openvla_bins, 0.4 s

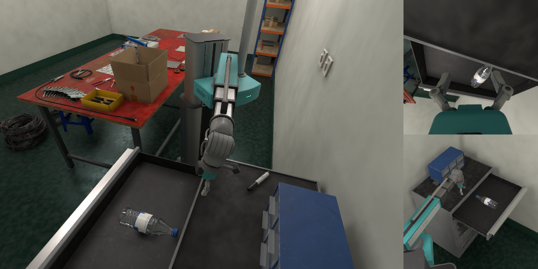R 0 175 734, -27 74 62, 14 67 -73, 70. Camera 774, 6 -78 -63

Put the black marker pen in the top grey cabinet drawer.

195 117 150 133 109 93 255
